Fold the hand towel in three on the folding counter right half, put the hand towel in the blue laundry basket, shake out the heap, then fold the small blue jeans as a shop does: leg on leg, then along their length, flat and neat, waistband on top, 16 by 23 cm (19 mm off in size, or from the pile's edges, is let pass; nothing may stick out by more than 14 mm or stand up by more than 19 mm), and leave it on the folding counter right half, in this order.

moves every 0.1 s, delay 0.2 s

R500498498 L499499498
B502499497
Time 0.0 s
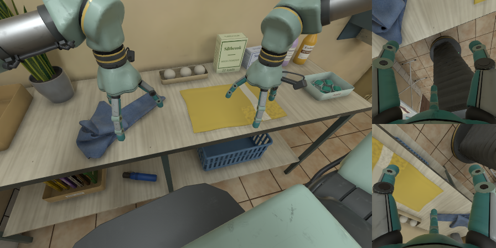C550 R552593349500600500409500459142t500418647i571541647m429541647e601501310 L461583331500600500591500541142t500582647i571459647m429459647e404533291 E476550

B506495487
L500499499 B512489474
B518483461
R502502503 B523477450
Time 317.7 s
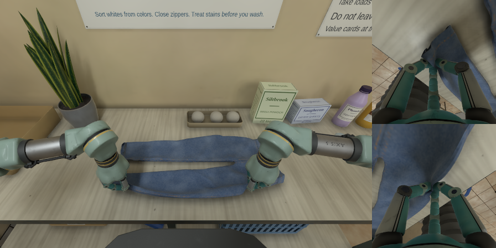C542 R556636322500600500521500402000t500487646i505499647m497504646e620569293 L443637323500600500513500599000t500511646i505495646m496496647e379573295 E500542

R499482510500503500500 L499485511
R499480513500503500500 L499484513500498500500
R498480514500503500500 L499484514500498500500
R498480514500503500500 L499483514500498500500
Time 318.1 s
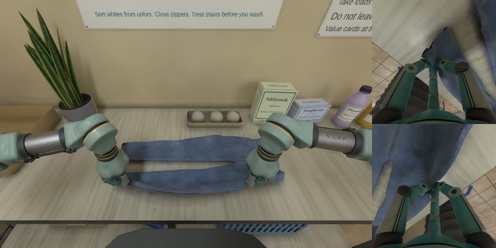C542 R556631324500600500518500402000t500487646i506499647m497504646e620567295 L443633326500600500512500599000t500511646i505495646m496496647e380571296 E500542

R498480515500503500500 L499483515501498500500
R498481517500503500500 L499484516500498500500
R498482519500504500500 L500485519500498500500
R498484520 L500486520500498500500
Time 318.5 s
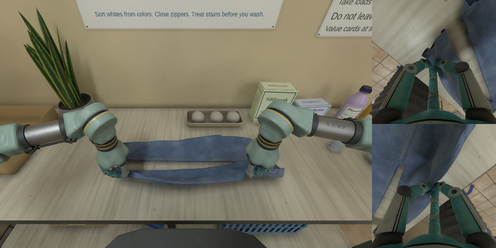C542 R556625329500600500515500401000t500487646i506499647m497504646e618563297 L443628331500600500510500600000t500511646i505495646m496496647e381568298 E500542

R498485520500503500500 L499486521501498500500
R498485521500503500500 L498487521501498500500
R498485521500504500500 L498487520500497500500
R498487521 L499490519
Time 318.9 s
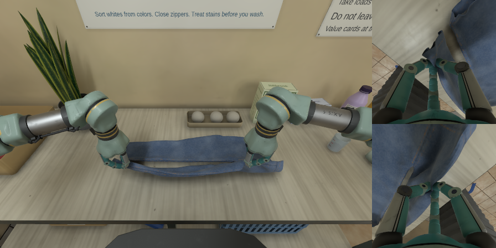C542 R555620336500600500512500401000t500487646i506499647m497504646e615560300 L443624337500600500507500600000t500511646i505495646m496496647e383565300 E500542

R498491521501503500500 L499493517500498500500
R498494520501503500500 L499496516501498501500
R498494520501503500500 L499497515501498501500
R498494520501503500500 L499497515501498500500
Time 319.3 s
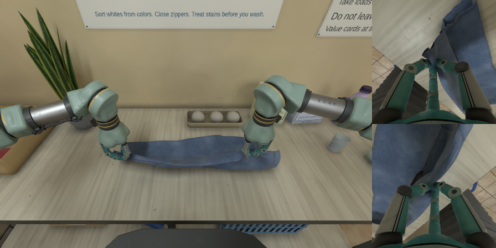C542 R554617343500600499508499400000t500487646i506499647m497504646e612558302 L443621344500600499505501600000t500511646i506495646m496496647e385563303 E500542

R499494519501503500500 L499498514500498500500
R499496514 L499498510
hold
R500498502500501500500
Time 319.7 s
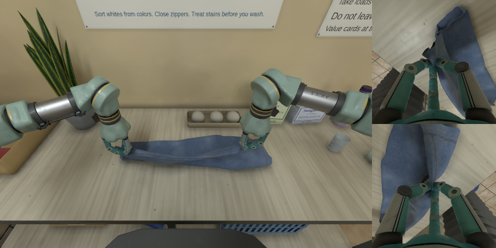C542 R554615349500600500505500400000t500487646i506499647m497504646e609557305 L442620349500600500503500600000t500511646i506495646m496496647e387562304 E500542

hold
hold
hold
hold
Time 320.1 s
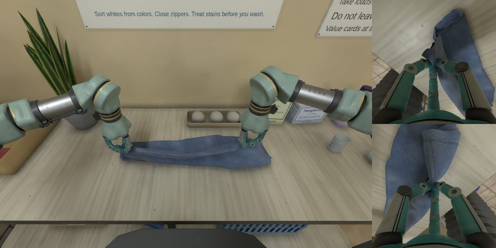C542 R554615352500600500504500400000t500487646i506499647m497504646e608556306 L442620350500600500502500600000t500511646i506495646m496496647e388562305 E500542

hold
hold
hold
hold
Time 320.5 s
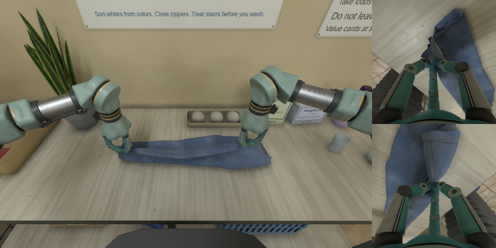C542 R554615352500600500503500400000t500487646i506499647m497504646e608556306 L442620350500600500502500600000t500511646i506495646m496496647e388562305 E500542

hold
hold
hold
hold
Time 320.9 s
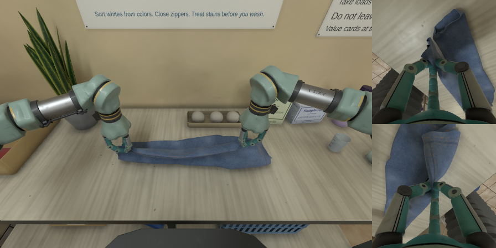C542 R554615352500600500503500400000t500487646i506499647m497504646e608556306 L442620350500600500502500600000t500511646i506495646m496496647e388562305 E500542

hold
R500499505499501500500 L499501502500499500500
R499500512499502500500 L497503504499499500500
R498501518498503500500 L496505507498499500500
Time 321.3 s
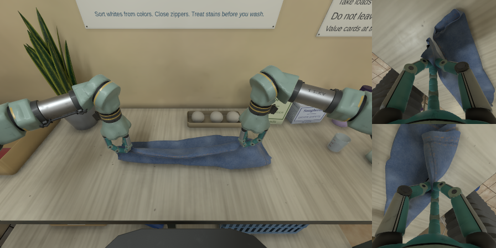C542 R554615352500600500503500400000t500487646i506499647m497504646e608556306 L442620350500600500502500600000t500511646i506495646m496496647e388562305 E500542

R498502520498503499500 L496506508498499500500
R498502520498503499500 L496506508498499500500
R499502520499503500500 L496506508
R499504519499503500500 L496506510498499500500
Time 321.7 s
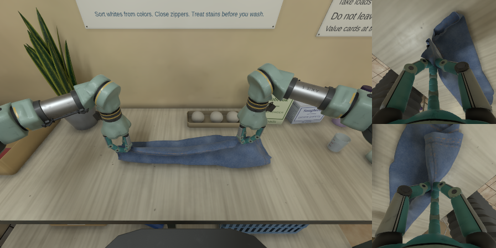C542 R553616356500600498501498400000t500487646i506499647m497504646e604556309 L441622352500600498501502600000t500511646i506495646m496496647e389563306 E500542

R499507520499503500500 L497506512498498500500
R498510520499503500500 L497506514497498500500
R499511521500503500500 L497507515497498500500
R499511521500503500500 L497507515497498500500
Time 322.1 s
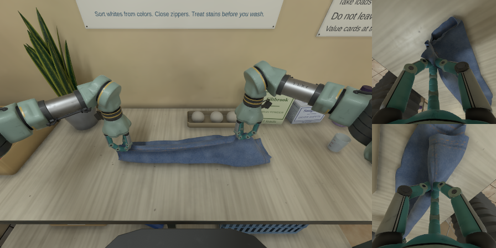C542 R553617363500600496498496400000t500487646i506499647m498504646e599557312 L440624356500600496500504600000t500511646i506495646m496496647e391564307 E500542

R499511520500503499500 L498507515498498501500
R499512517500503499500 L498508514498498501500
R499513515501503500500 L499509513498498501500
R499515513501503500500 L498510512497498500500
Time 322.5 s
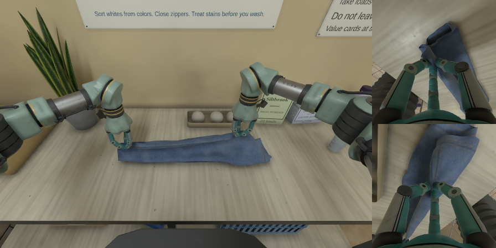C542 R552621370500600495494495400000t500487646i506499647m498504646e593558315 L439627361500600492497508600000t500511646i506495646m496496647e395564309 E500542

R499515512 L499510511497498500500
R499515511502502500500 L499510511497497500500
R500515511502502500500 L499510511
R499515509502502500500 L499510509498498501500
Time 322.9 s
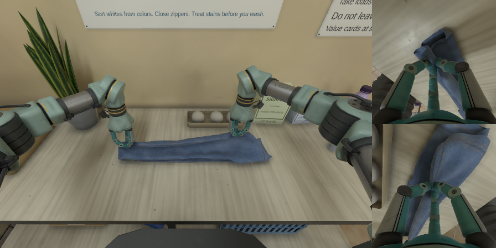C542 R552626375500600495491495401000t500487646i506499647m498504646e588561317 L439631365500599489495511599000t500511646i506495647m496496647e400565312 E500542

R500514506502502500500 L500510507498498501500
R500513504502502500500 L500509505498498501500
R500513503501503499500 L500509504498498500500
R500514504501503499500 L500509504498498500500
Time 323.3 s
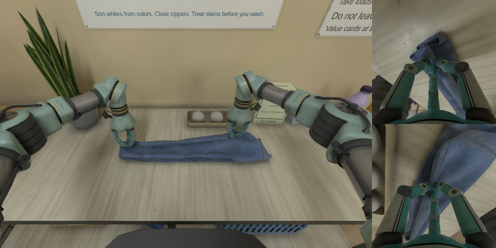C542 R552631379500600497489497401000t500487646i506499647m498504646e585564318 L438634368500599486493514599000t500511646i506495647m496496647e405567315 E500542

R499513503 L500508503498498500500
R500509502501501500500 L500506502
hold
hold
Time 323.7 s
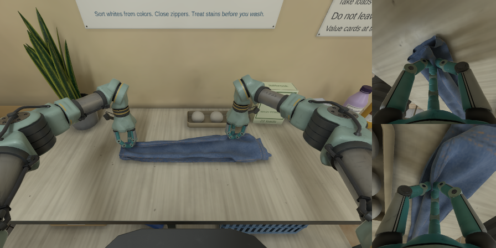C542 R552636380501600498486498401000t500487646i506499647m498504646e583567318 L438638370500599483491517598000t500511646i506495647m496496647e409569316 E500542

R500499498
hold
hold
Lt500471480
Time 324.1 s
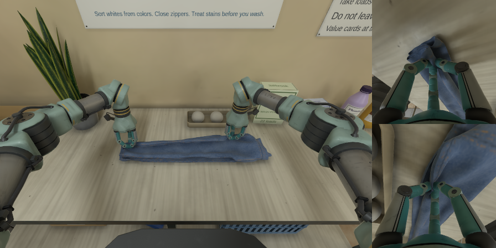C542 R552638381500600498486498401000t500487646i506499647m498504646e582568318 L438639371500599483490517598000t500511646i506495647m496496647e409569316 E500542

Rt500520487i471487475m524484476 Lt500479487i475516477m526517475
Rt500498497i498503494m498498494 Lt500503497i500502494m500502493
Rt500478500i523517499m474513500 Lt500524501i523488500m475488500
Rt500474501i526519500m470514501 Lt500527501i529485500m471486500
Rt500474502i530520502m466517502 Lt500528501i529484502m469483502
Rt500489501i516510501m483509501 Lt500512500i515492501m484491501
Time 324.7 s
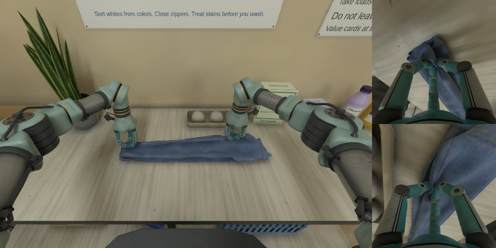C542 R551638381500600498486498401007t500482645i508502644m493506644e582568318 L438639371500599483490517598007t500516645i509495644m493495644e410569316 E500542

Rt500498500i506504500m494503500 Lt500503500i505497500m494496500
Lt500498500
Rt500502500m502499500 L501498499t500498500i499500500m501500500
R500498499
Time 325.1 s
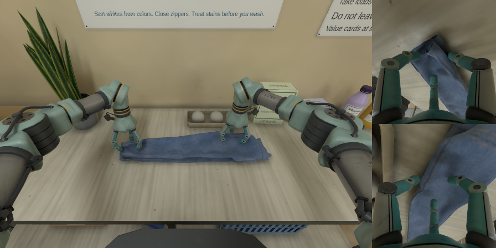C542 R552638381500600498486498401065t500459647i534520646m464520646e582568318 L438639371500599483490517598065t500541646i535480646m466480647e409569316 E500542

hold
hold
hold
hold
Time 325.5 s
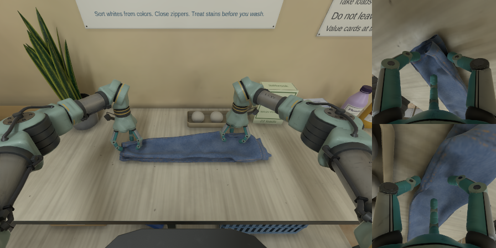C542 R551638381500600498486498401062t500461647i534520646m466520646e582568318 L438639371500599483490517598063t500539646i534480646m466480646e410569316 E500542

R500496499 L500496499
R500494500 L500493500501500500500
R500491500501500500500 L500491500502500500500
R500490500 L500490500
R501489500 L500489500502500500500
R501488501501500500500 L500488500502500500500
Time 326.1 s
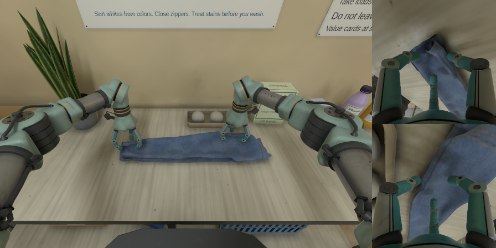C542 R551637381500600498486498401062t500461647i534520646m466520646e582567318 L438637371500599483490517598063t500539646i534480646m466480646e409568316 E500542

R502484500501498500500 L499484499504502500500
R504478498501495500500 L499479497506505500500
R506473495501492500500 L498474495507507500500
R507471494500491500500 L498472494507509499500
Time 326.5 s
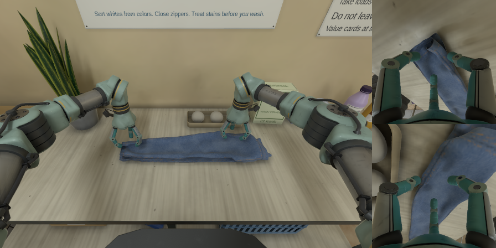C542 R552633382500600499486499401062t500461647i534520646m466520646e582565319 L438634372500599486490514599063t500539646i534480646m466480646e408567316 E500542

R510475494500487500500 L498476494506512499500
R513482494500483500500 L498482495504516499500
R515487494500478500500 L498487496502520499500
R517490494500477500500 L498490496501521499500
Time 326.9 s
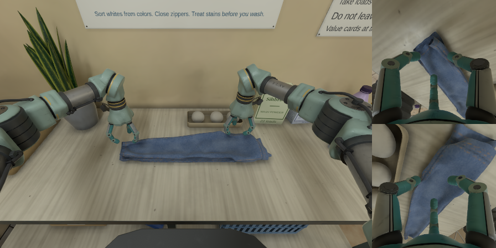C542 R554625381500600500496500400062t500461647i534520646m466520646e586560318 L438626371500600494499506600063t500539646i534480646m466480646e402562314 E500542

R517490494500476500500 L499490496501522499500
R517491493500476500500 L499490496501522499500
R517491493500476500500 L498489495501522500500
R517491493500476500500 L498490495501522500500
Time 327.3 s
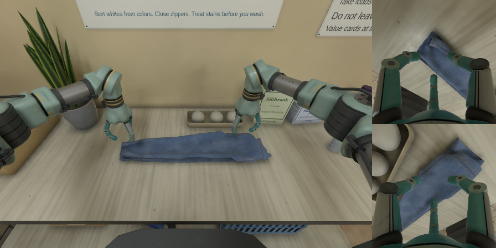C542 R559622380500600500520500402062t500461647i534520646m466520646e591557316 L437623370500600496522504598063t500539646i534480646m466480646e399559312 E500542

R517490494500476500500 L497490495501522500500
R517491494500476500500 L498490496501522499500
R517491494500476500500 L498490496500522499500
R517491494500476500500 L498490496500522499500
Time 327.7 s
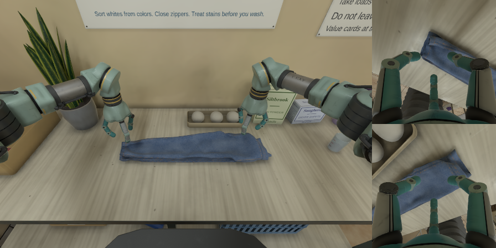C542 R564619378500600500546500411062t500461647i534520646m466520646e595554314 L436620369499600497545503589063t500539646i534480646m466480646e398557312 E500542

R517490494500476500500 L498490496501522500500
R517491494500476500500 L498490495501522500500
R517491494500476500500 L498490495501522499500
R517491493500476500500 L498490496501522499500
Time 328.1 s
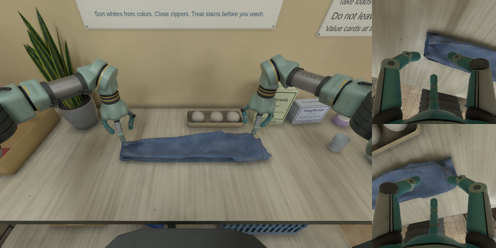C542 R569617377500600500567500426062t500461647i534520646m466520646e599552312 L436617368499600498565502576063t500539646i534480646m466480646e396554311 E500542

R516491493500476500500 L498490496501522499500
R516491493500476500500 L498490496501522500500
R517490494500476500500 L498490495501522500500e498497498
R517490494500476500500 L498490496501521499500
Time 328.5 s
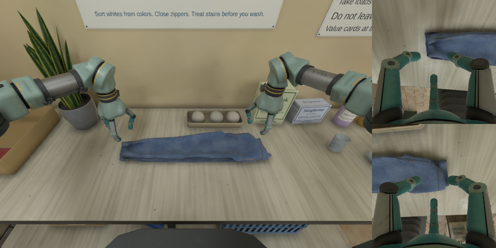C542 R575614375500600500585500447062t500461647i534520646m466520646e603549309 L435615367500600499582501558063t500539646i534480646m466480646e395551310 E500542

R513493495499482500500 L498493496500516499500
R507495496500489500500
R502497498 L499497498500504500500
hold
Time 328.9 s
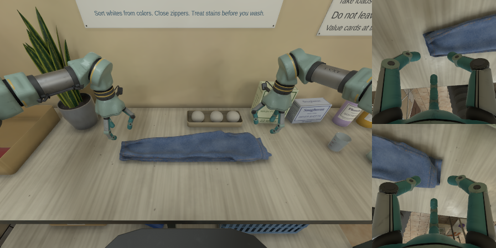C542 R580611374500600500595500470062t500461647i534520646m466520646e606547307 L435611367500600500593500538063t500539646i534480646m466480646e393549309 E500542

hold
hold
R502500498499504503500t500493500i506503500m494504500
R504502498498508506500t500485500i513507500m487508500
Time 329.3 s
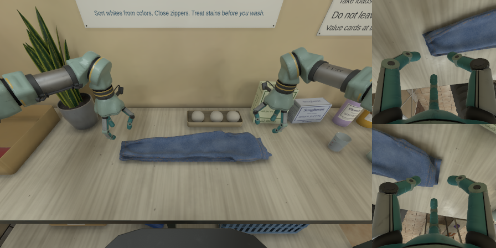C542 R581611374500600500597500474062t500461647i534520646m466520646e606546307 L434611366500600500594500534063t500539646i534480646m466480646e393549309 E500542

R507504498497512509500t500482500i516509500m484509500
R507504498498513510500i512507500
R508504498498514510500
R507504498498514510500
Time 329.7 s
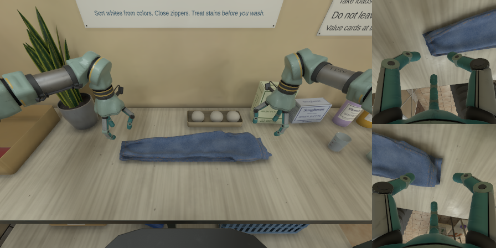C542 R582612373494600498594506466091t500446647i546527646m454527647e607548307 L434611366500600500594500534063t500539646i534480646m466480646e393549309 E500542

R507504498498514510500
R506504498498513510500
R507504497498513510500
R507504498498513510500
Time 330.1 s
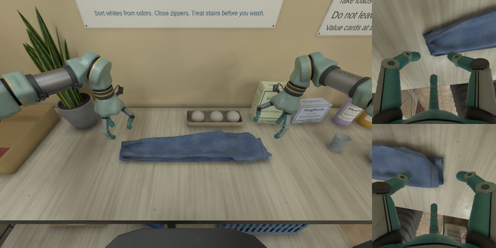C542 R584613373482598498586515452099t500442647i550529646m450529646e609551305 L434611366500600500594500534063t500539646i534480646m466480646e393549309 E500542

R507504498497514510500
R506504498497514510500
R507504497498514510500
R506504497498513510500
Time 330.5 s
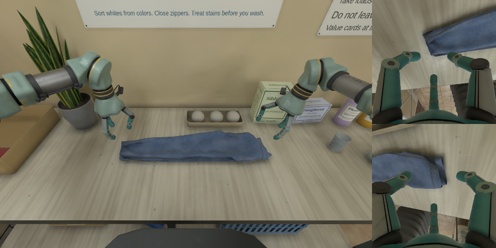C542 R586615373471596499576522439100t500442647i550529646m450529646e611554303 L434611366500600500594500534063t500539646i534480646m466480646e393549309 E500542

R507504497498513510500
R506505497497513510500
R505509498497512510500
R502514498497511510500
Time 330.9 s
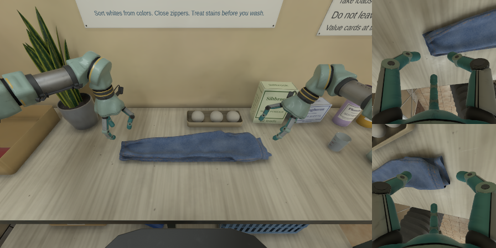C542 R588617373461592501564528428100t500442647i550529646m450529646e613558301 L434611366500600500594500534063t500539646i534480646m466480646e393549309 E500542

R500518498496510510500
R500520498496510510500
R500520498496509510500
R500518498496509509500
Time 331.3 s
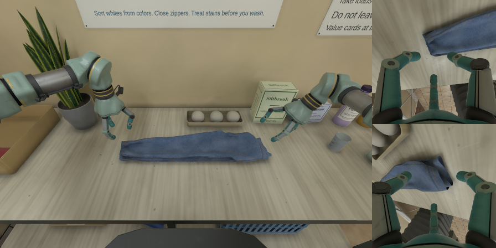C542 R588621373451587503551532420100t500442647i550529646m450529646e614562300 L434611367500600500594500534063t500539646i534480646m466480646e393549309 E500542

R499513498497506507500
hold
hold
R499499498
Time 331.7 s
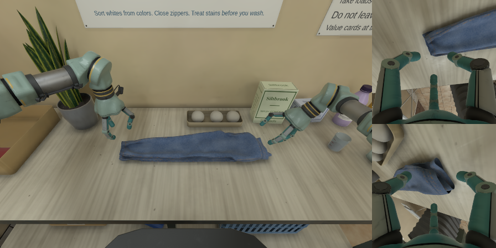C542 R588627373443582504540532414100t500442647i550529646m450529646e613568300 L434611366500600500594500534063t500539646i534480646m466480646e393549309 E500542

hold
hold
R494501494
R489502491501501500500
R484504488502501500500
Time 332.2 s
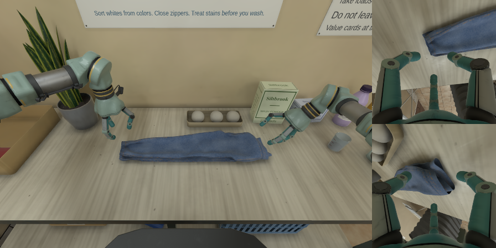C542 R588628373443582504540532414100t500442647i550529646m450529646e613568301 L434611366500600500594500534063t500539646i534480646m466480646e393549309 E500542

R483504486
R482505486502500500500
R483505486502501500500
R483505487502501500500
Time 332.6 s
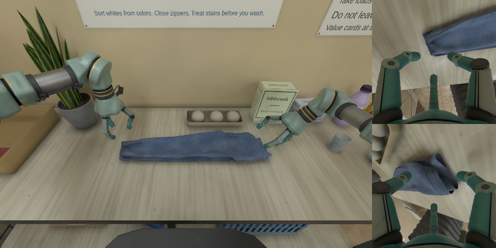C542 R584629370443582506539534414100t500442647i550529646m450529646e617570296 L434611366500600500594500534063t500539646i534480646m466480646e393549309 E500542

R483505488502501500500
R484503491
R485501494
R486500497
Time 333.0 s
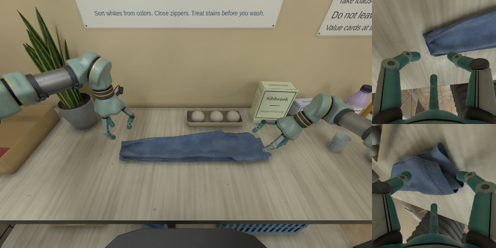C542 R579631366443582508538535415100t500442647i550529646m450529646e620572292 L434611367500600500594500534063t500539646i534480646m466480646e393549309 E500542

R486500499
R486500499
R486499499
R487499499
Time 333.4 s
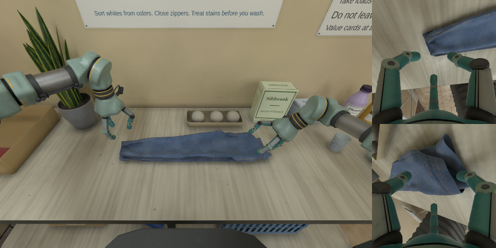C542 R575632366443582508538536415100t500442647i550529646m450529646e621573291 L434611367500600500594500534063t500539646i534480646m466480646e393549309 E500542

R487499499
R487499499
R488499500
R490496502
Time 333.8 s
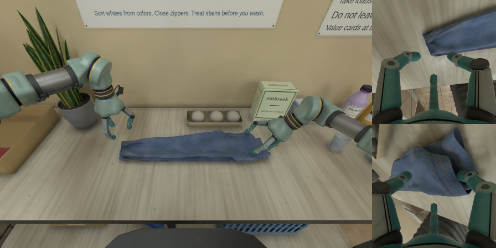C542 R570632366443582508538536415100t500442647i550529646m450529646e620573292 L434611367500600500594500534063t500539646i534480646m466480646e393549309 E500542

R494493505
R496490507
R498490507
R498490507
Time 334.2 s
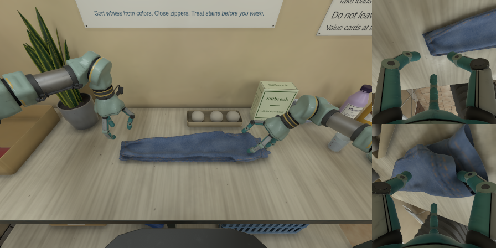C542 R568632367443582508538536415100t500442647i551529646m450529646e619573293 L434611367500600500594500534063t500539646i534480646m466480646e393549309 E500542

R499490507
R499489508
R499490508
R499493508
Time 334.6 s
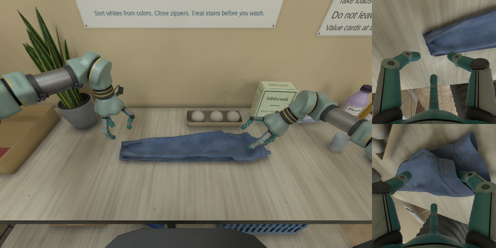C542 R568629370443582508538536415100t500442647i551529646m450529646e617572296 L434611367500600500594500534063t500539646i534480646m466480646e393549309 E500542

R501496509
R502498509
R503499509
R502500509
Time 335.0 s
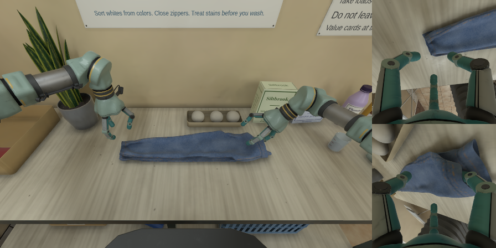C542 R568627373443582508538536415100t500442647i551529646m450529646e615571298 L434611367500600500594500534063t500539646i534480646m466480646e393549309 E500542

R503500510
R502500510
R502500509
hold
